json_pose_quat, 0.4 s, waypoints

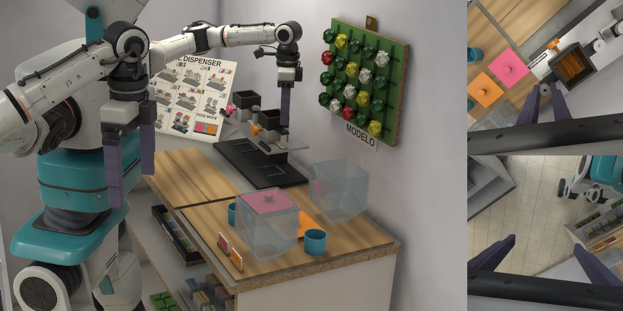R 301 -346 380, 0 0 -100, 0 100 0, 128. L 416 483 221, 0 0 -100, -16 99 0, 22. Base. Camera 752 -1325 908, -24 88 -40, 96 27 2
{"right": {"position": [0.301, -0.346, 0.380], "rotation": [0.000, 0.000, 1.000, 0.000], "gripper": 0.128}, "left": {"position": [0.416, 0.483, 0.221], "rotation": [0.002, -0.078, 0.997, 0.001], "gripper": 0.022}, "base": [0.000, 0.000, 0.000]}

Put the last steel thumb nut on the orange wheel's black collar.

{"left": {"position": [0.417, 0.484, 0.210], "gripper": 0.000}}
